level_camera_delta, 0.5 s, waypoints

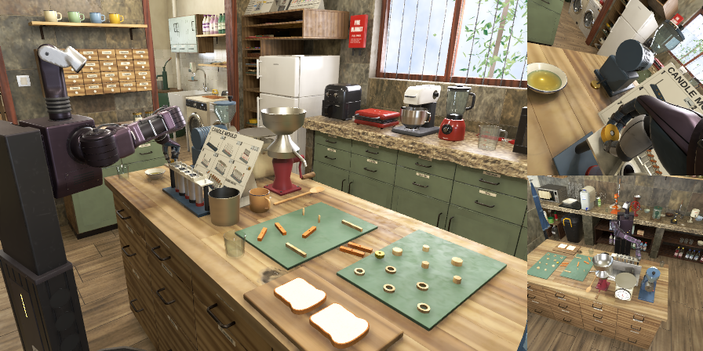R -427 488 1617, 0 100 0, 50 0 86, 18, tips 10 23 104, 20 54 105, 5 54 104, -9 36 47, -18 35 43. Base. Camera 1537, 0 33 94, 100 1 0

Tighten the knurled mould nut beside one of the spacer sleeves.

R500499500500480500504t500497500i500503500m500503500r500500500l500500500 B500500500
